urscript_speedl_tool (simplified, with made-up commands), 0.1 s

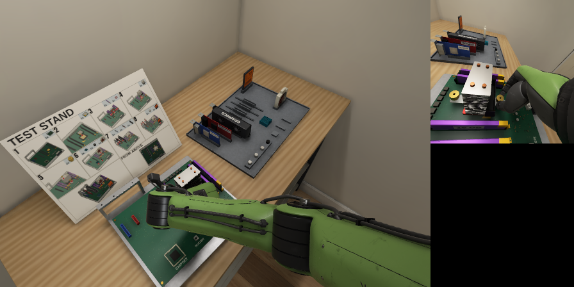R -45 673 334, -11 96 27, 90 -2 43, 5, tips 13 33 125, 16 61 125, 6 45 70, -10 41 63. Base. Camera 730, 0 78 63, 100 0 0

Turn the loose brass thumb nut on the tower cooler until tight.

speedl(in_tool([0.000, 0.000, 0.000, 0.00, 0.00, 0.00]), a=5)
rq_move(224)
set_thumb([-0.011, -0.005, 0.007])
set_index([0.000, 0.000, 0.000])
set_middle([0.000, 0.000, 0.000])
set_ring([0.000, 0.000, 0.000])
set_base([0.000, 0.000, 0.00])
